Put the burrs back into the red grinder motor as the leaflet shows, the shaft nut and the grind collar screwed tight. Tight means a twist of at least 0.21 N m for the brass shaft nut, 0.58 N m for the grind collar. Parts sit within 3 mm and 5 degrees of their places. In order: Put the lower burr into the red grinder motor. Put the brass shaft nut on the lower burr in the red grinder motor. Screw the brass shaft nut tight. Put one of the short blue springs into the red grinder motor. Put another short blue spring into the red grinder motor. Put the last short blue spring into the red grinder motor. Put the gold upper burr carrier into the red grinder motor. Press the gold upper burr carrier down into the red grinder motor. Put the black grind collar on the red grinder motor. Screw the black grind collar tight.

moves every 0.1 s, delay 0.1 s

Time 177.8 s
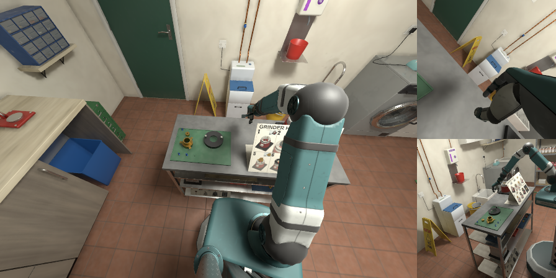C556 R561663399508600500499500600016t515525624i515569626m507543574e556551304

R442510501500491502500
R443510501500491502500
R442510500500492502500
R442510500500492502500
R443510500500492502500
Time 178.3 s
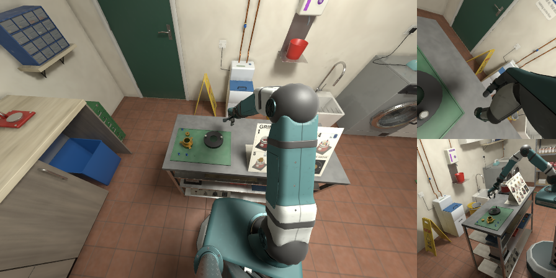C556 R532668399505600501484500599016t515525624i515569626m507543574e545553307

R443511500500492501500
R443511499499492502500
R442511498499492502500
R443511498500492502500
R443511497500492501500
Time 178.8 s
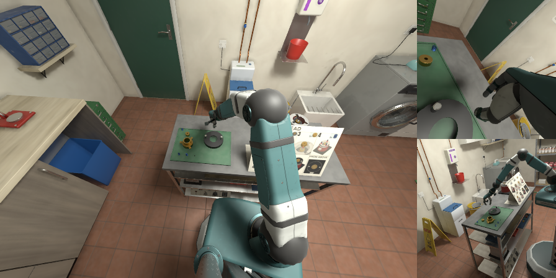C556 R504673399503600501470500595016t515525624i515569626m507543574e533559311

R444511496500492501500
R444512495500492501500
R445513494500493502500
R446514493500493501500
R454515494500494501500
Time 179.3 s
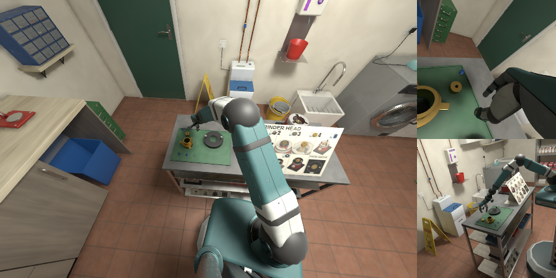C556 R476680396501600500457500590016t515525624i515569626m507543574e520567313

R467515495500495501500
R481511497
R492505498
hold
hold
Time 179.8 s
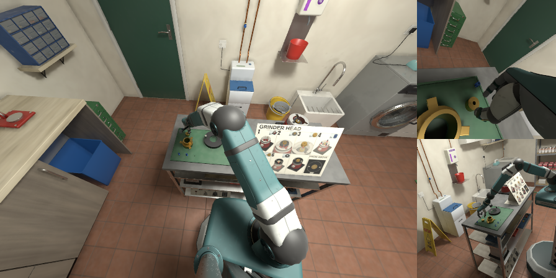C556 R464685395500600500452500588016t515525624i515569626m507543574e513574314

hold
R498507499500499500500t501496500i500504500
R496513497
R496515497t500497500
R497511499
R499510500
